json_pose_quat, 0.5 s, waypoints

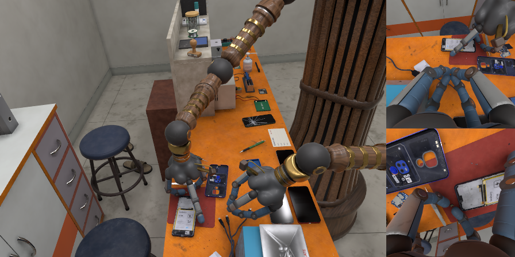R 840 -127 3, 0 0 -100, 92 -39 0, 14, tips 0 -16 163, 146 0 158, 0 17 163, -146 0 158. L 831 94 104, 47 -53 -71, -20 -84 50, 5, tips 0 12 180, 13 0 179, 0 -13 179, -13 0 180. Camera 1246 441 820, -51 -62 -60, -72 69 -9
{"right": {"position": [0.840, -0.127, 0.003], "rotation": [0.000, -0.835, -0.550, -0.002], "gripper": 0.014, "thumb": [0.000, -0.016, 0.163], "index": [0.146, 0.000, 0.158], "middle": [0.000, 0.017, 0.163], "ring": [-0.146, 0.000, 0.158]}, "left": {"position": [0.831, 0.094, 0.104], "rotation": [0.279, 0.923, -0.028, 0.263], "gripper": 0.005, "thumb": [0.000, 0.012, 0.180], "index": [0.013, 0.000, 0.179], "middle": [0.000, -0.013, 0.179], "ring": [-0.013, 0.000, 0.180]}}

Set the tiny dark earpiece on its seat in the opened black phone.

{"right": {"position": [0.839, -0.127, 0.001], "rotation": [-0.001, -0.835, -0.550, -0.003], "gripper": 0.006, "thumb": [0.000, -0.012, 0.162], "middle": [0.000, 0.012, 0.163]}, "left": {"rotation": [0.278, 0.923, -0.027, 0.263], "gripper": 0.003, "thumb": [0.000, 0.012, 0.179], "index": [0.011, 0.000, 0.179], "middle": [0.000, -0.012, 0.179], "ring": [-0.011, 0.000, 0.179]}}
